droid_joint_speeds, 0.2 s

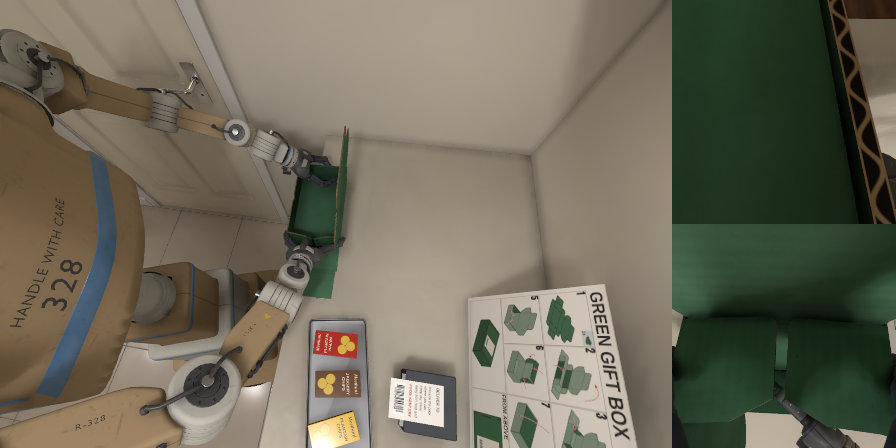R joints 60 -3 -113 51 -9 3 -20, 434 110 871, 24 70 -67, -95 31 -1, 126, tips 0 -82 142, 0 78 143. L joints 14 31 -31 80 -11 -30 -51, 520 300 865, 73 -13 -67, 22 98 4, 4, tips 0 14 145, 0 -7 143. Torso joints 636. Base. Camera 475 -223 1670, 3 41 -91, 99 -16 -4

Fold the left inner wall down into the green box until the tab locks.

[0.00, 0.02, 0.00, 0.05, 0.01, -0.04, 0.00, 0.00, 0.000, 0.000, 0.000, 0.000, 0.000, 0.000, 0.13, 0.02, 0.02, 0.09, -0.30, -0.37, 0.15, 1.00, 0.000, -0.008, 0.001, 0.000, 0.003, 0.003, 0.001, 0.000, 0.000, 0.00]
